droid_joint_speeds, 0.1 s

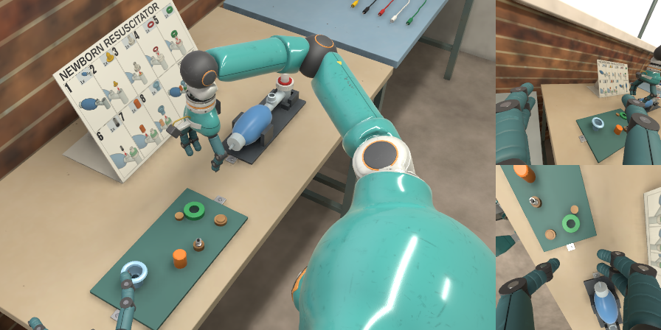R joints 101 79 -50 112 102 -105 86, 467 -255 963, 0 -1 -100, 89 -45 1, 55, tips 0 -37 145, 12 36 146, -12 36 147. L joints 14 71 30 143 -109 31 -64, 467 215 1073, 77 -64 -7, -62 -77 15, 126, tips 0 75 145, 12 -74 147, -12 -74 147. Torso joints 379. Base. Camera 52 631 1919, 24 -66 -71, -94 -34 1

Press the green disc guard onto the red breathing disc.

[-0.10, -0.38, -0.14, -0.06, -0.17, 0.16, 0.37, 0.56, 0.000, 0.000, 0.000, 0.000, 0.000, 0.000, 0.000, 0.000, 0.000, 0.00, 0.00, -0.01, 0.00, -0.01, 0.00, 0.01, 0.00, 0.000, 0.000, 0.000, 0.000, 0.000, 0.000, 0.000, 0.000, 0.000, 0.002, 0.000, 0.000, 0.00]
